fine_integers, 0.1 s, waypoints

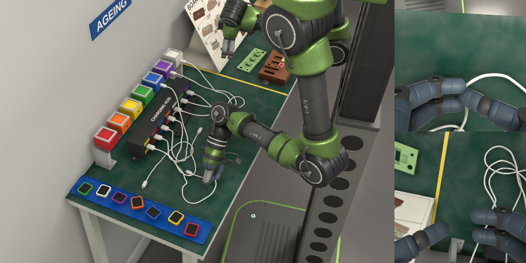R 337 -288 157, 8 1 -100, -15 99 0, 23, tips 0 -21 129, 12 19 130, -12 19 130. L 265 189 24, 0 0 -100, 21 98 0, 0, tips 0 7 130, 12 -3 131, -12 -3 131. Base. Camera 36 1174 1292, 19 -67 -72, -96 -27 0
33744,-28785,15670,-2326,30533,126,2287,0,-2061,12926,1152,1938,13031,-1152,1936,13024,26456,18895,2381,3319,31228,-42,0,0,658,12979,1151,-306,13073,-1151,-266,13124,0,0,0

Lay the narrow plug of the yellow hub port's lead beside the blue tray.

33690,-28772,15692,-2175,30559,112,2332,0,-2145,12969,1151,1928,13038,-1152,1906,13017,26393,18555,4953,5407,30933,-54,0,0,95,12684,1151,142,12889,-1152,255,12843,81,-12,-9
